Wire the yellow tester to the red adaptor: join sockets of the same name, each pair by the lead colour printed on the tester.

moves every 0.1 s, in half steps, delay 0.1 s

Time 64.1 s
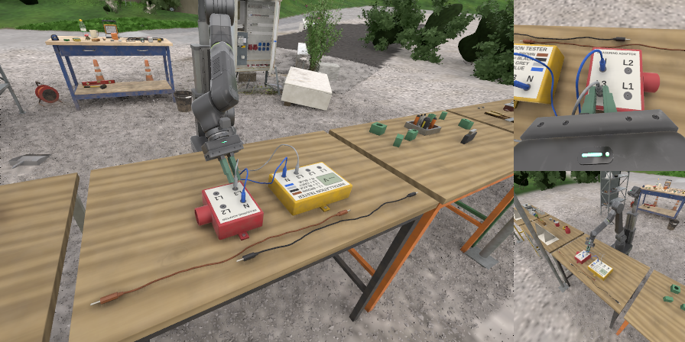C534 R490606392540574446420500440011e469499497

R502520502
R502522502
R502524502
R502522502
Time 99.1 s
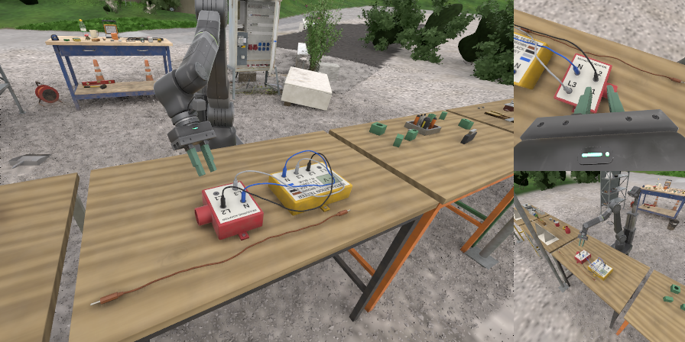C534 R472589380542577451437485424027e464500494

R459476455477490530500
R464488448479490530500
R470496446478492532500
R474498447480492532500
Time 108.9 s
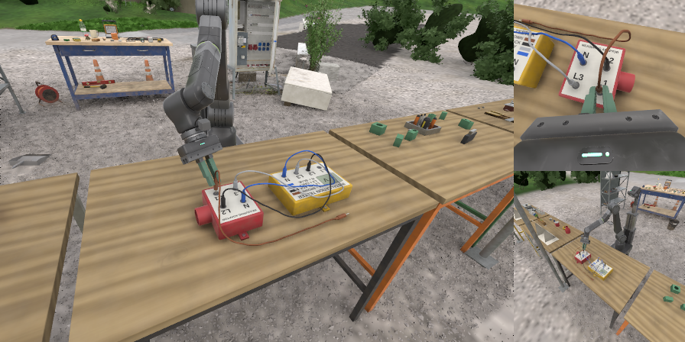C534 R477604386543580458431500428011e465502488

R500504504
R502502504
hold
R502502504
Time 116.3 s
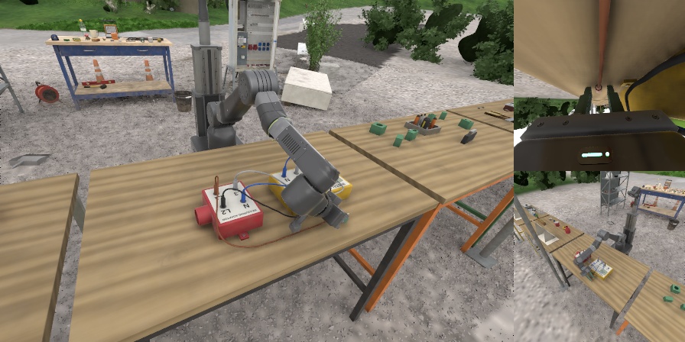C534 R572624381568562539450500586028e505548442

R502504502500500502472
hold
hold
R502504502500500500500
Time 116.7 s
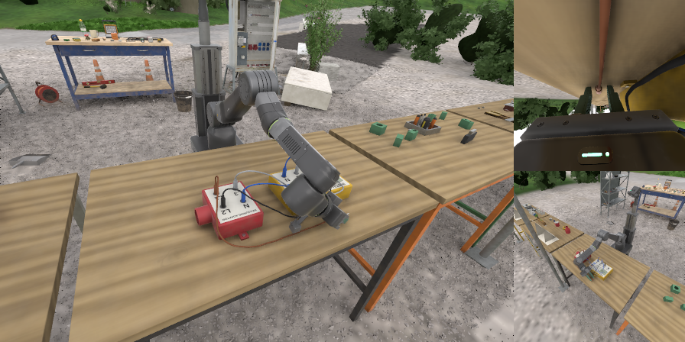C534 R572624381567563539450500586028e505548441

hold
hold
R499504506
hold
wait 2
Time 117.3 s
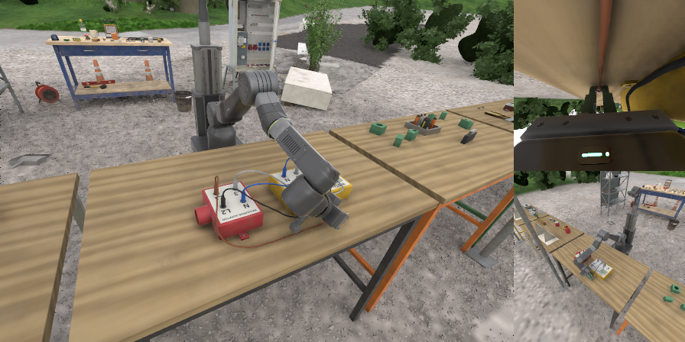C534 R572624381568562539450500586011e505548441

R499478506498500500500
R501448506494498499500
R501422510480496496500
R500412514469496493500
R500414518463496492500
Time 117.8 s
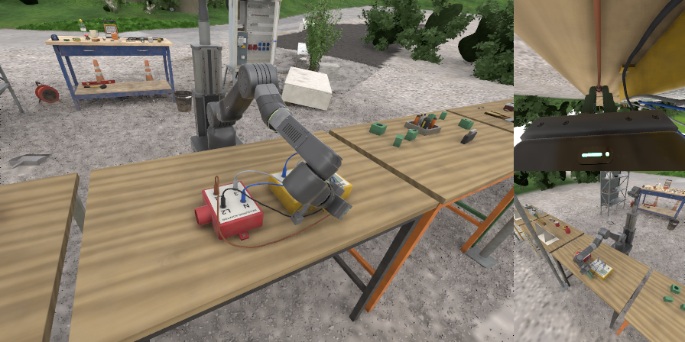C534 R572614381568564536448506585011e503541446

R500428522462494494500
R499440524462494496500
R499448526462492498500
R499454528464492500500
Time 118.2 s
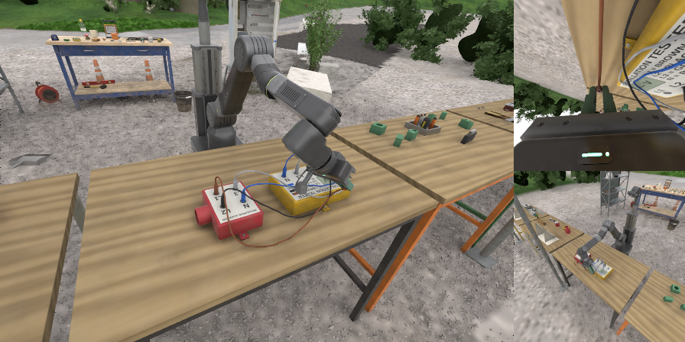C534 R571597385570568520446533578011e499525459

R499460530464492500500
R496464532462492502500
R496468534463490506500
R496470534463490508500
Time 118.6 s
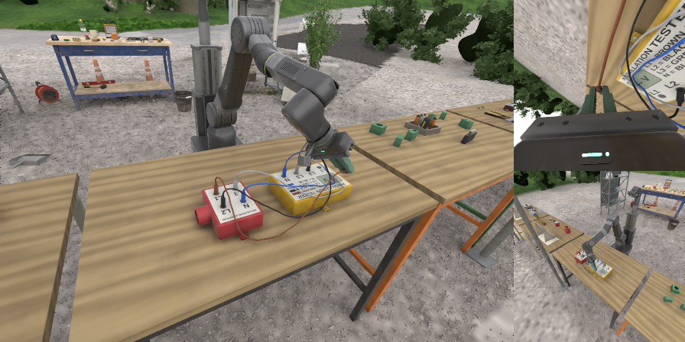C534 R570588391570572504442553562011e496514473

R496474534463490508500
R496478536465490510500
R496482538466488512500
R496486538466488512500
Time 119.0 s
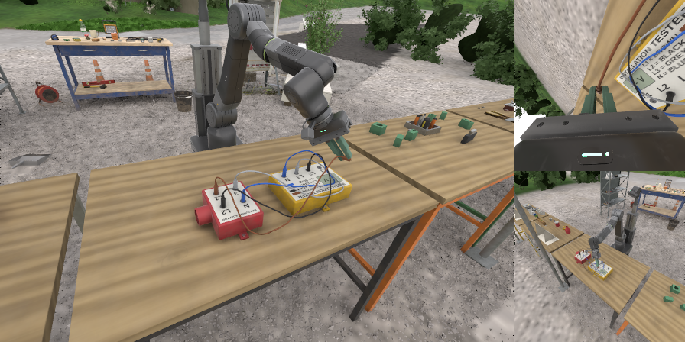C534 R569582398565575489434563541011e492506486

R494488538466488514500
R494490540468488517500
R496494540468488519500
R496498540468488519500
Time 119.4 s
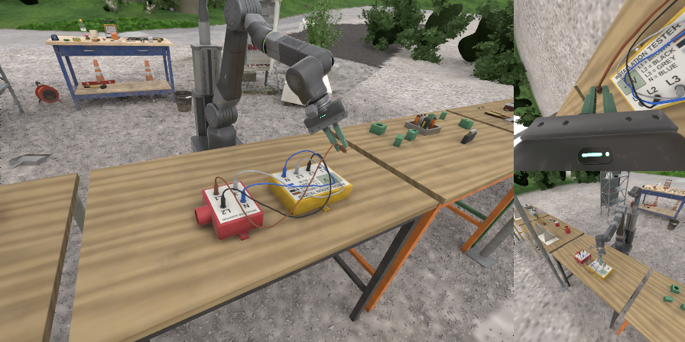C534 R568579406558577475424563517011e488502498

R494500540470486519500
R494504540472486521500
R496508540473488523500
R496512540473488525500
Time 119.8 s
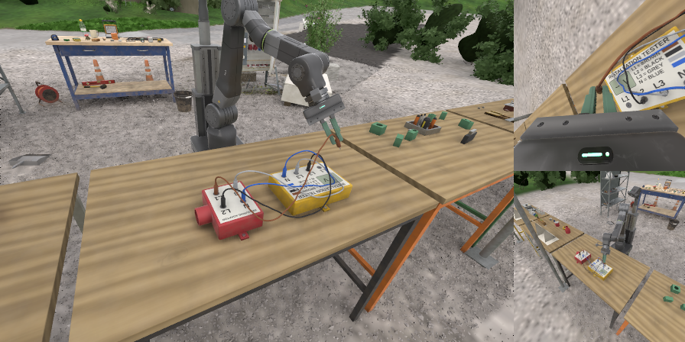C534 R566579414550578463415552495011e485499507

R494516538475486525500
R494522536475486525500
R492528535477486528500
R494538536479486530500
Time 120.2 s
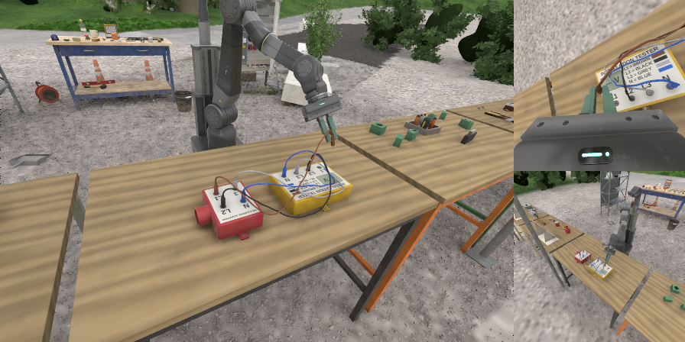C534 R565582422539579452408532478011e484498511

R494546532481486530500
R495558528483488528500
R494564521487490525500
R496560514492494515500
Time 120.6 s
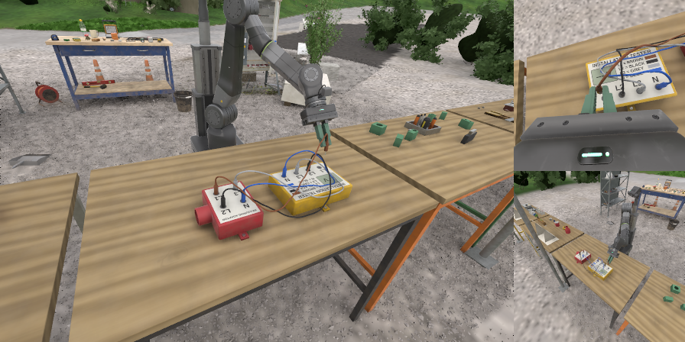C534 R563591428527578444406507465011e487499512

R499546508
R501528506
hold
hold
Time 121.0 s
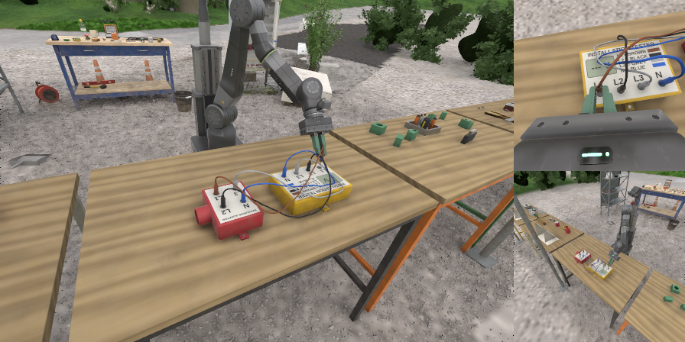C534 R563601430523578442407500463011e492500509

hold
R502506502
R502510502
R500514502
R500516504
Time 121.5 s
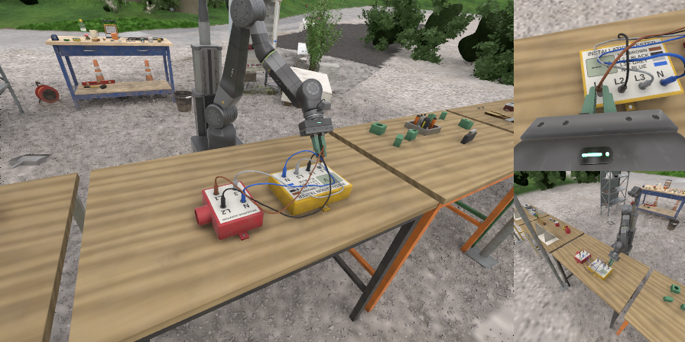C534 R563602430523578442407500463011e493501509

R502514504
R502512504
hold
hold
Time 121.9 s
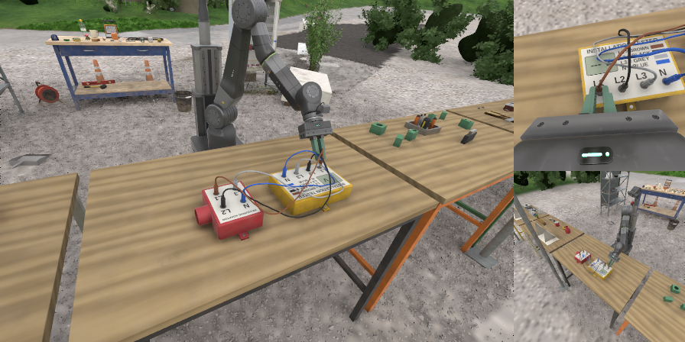C534 R563605430523578442407500463011e494501508

hold
R502510502
R502518502
R502524502
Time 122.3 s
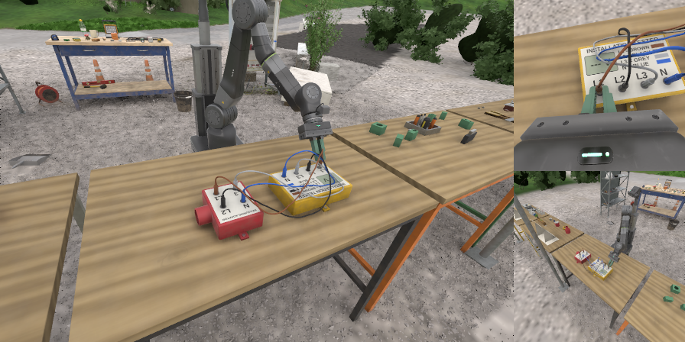C534 R563605430523578441407500463011e495501508

R502524502
R502526502
R502530502
R502530502
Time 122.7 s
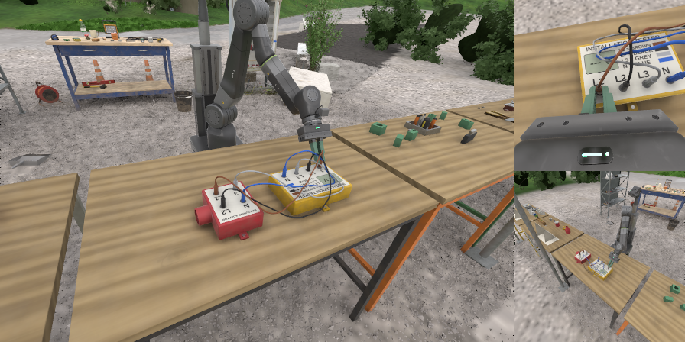C534 R563608430524577441407500463011e496502507

hold
R502512502
R502502502
hold
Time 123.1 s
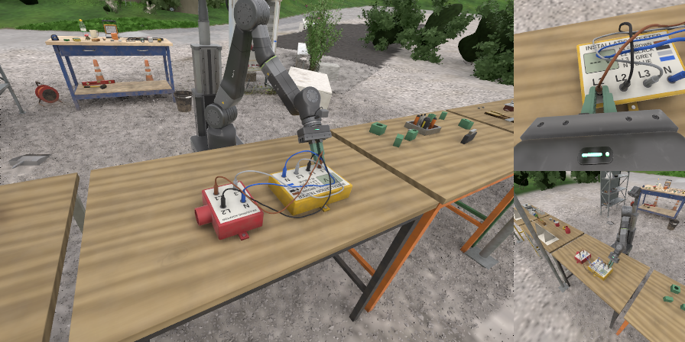C534 R563608430523577441407500463011e497502506

R502500502
hold
hold
R502500502500500500517
hold
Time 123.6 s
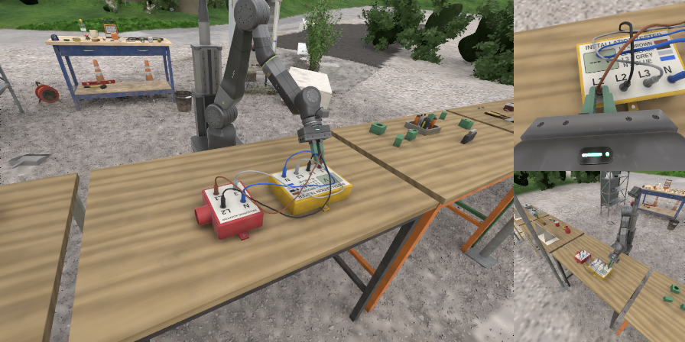C534 R563608430523578442407500463011e496502506

hold
hold
hold
hold
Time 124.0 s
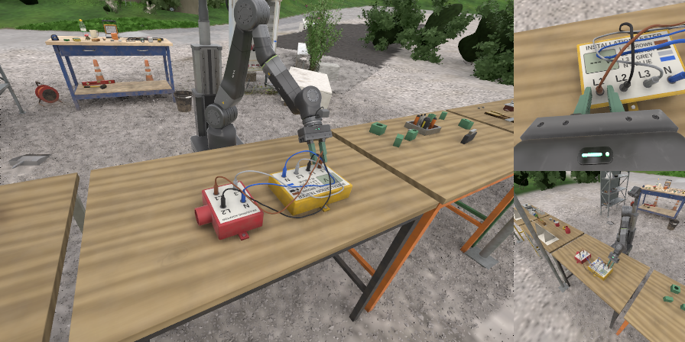C534 R563608430523578442407500463028e496502506

R497494510
R491478523
R488458537
R485440549
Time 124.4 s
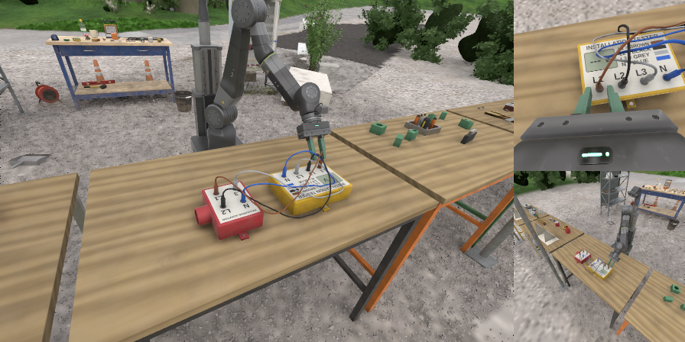C534 R561604432523578442407500463028e494501509

R480430554
R480428556
R482432552500500500540
R483436548500500500540
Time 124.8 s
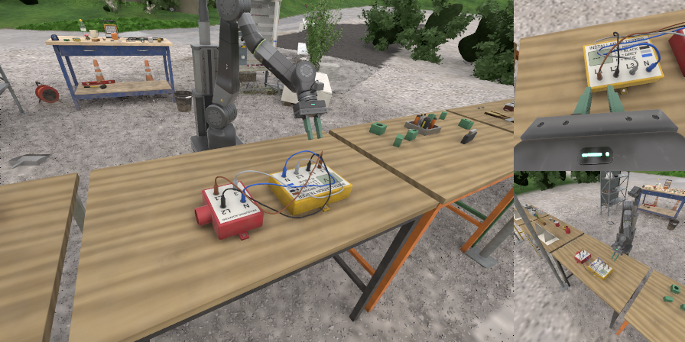C534 R557588444524578442407500463028e479497518

R485446543500500502540
R490460533500500502540
R496476520500500500540
R499492508500500500526
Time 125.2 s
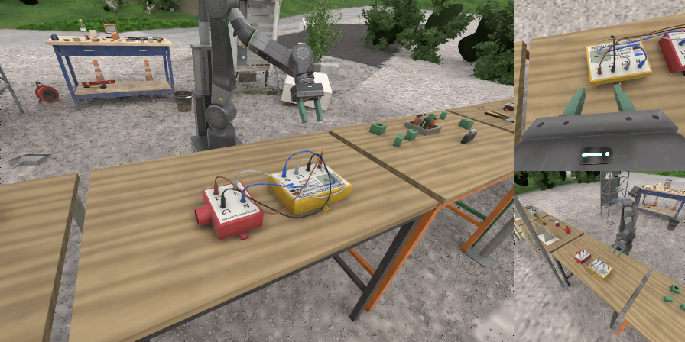C534 R554577451523578442407500462064e467495524

hold
hold
R502502504
hold
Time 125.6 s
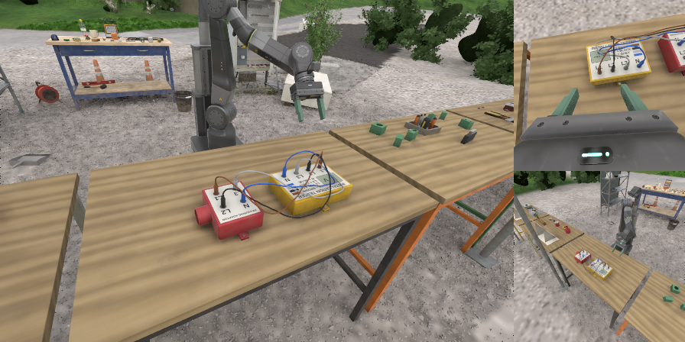C534 R554577452523578442407500463079e466495524

hold
hold
hold
hold
R502504504
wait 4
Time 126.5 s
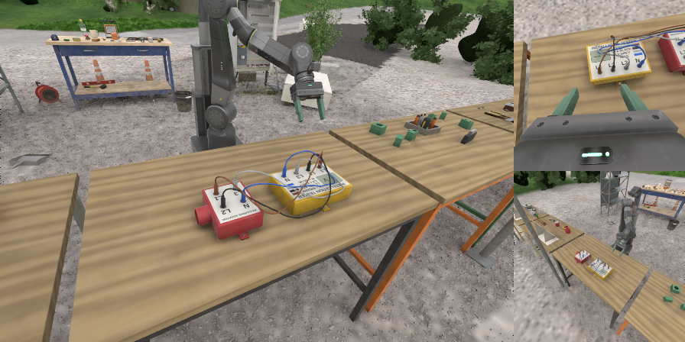C534 R554577452523578442407500463079e466495524

hold
hold
hold
hold
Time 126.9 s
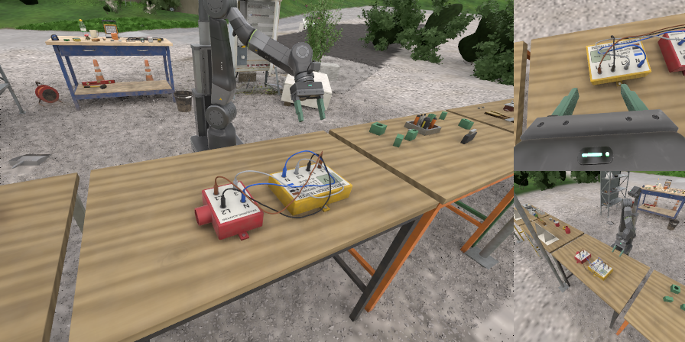C534 R554577452523578442407500463079e466495524

hold
hold
hold
hold
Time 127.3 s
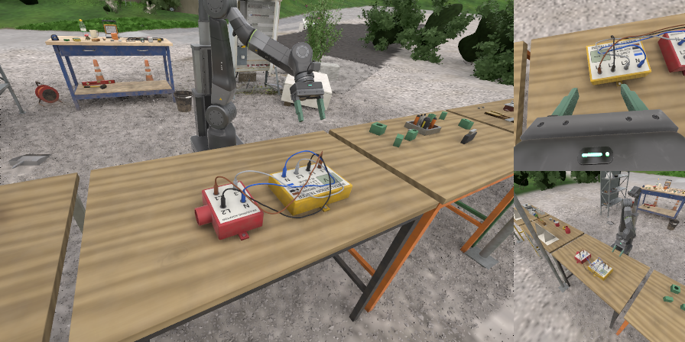C534 R554577452523578442407500463079e466495524

done
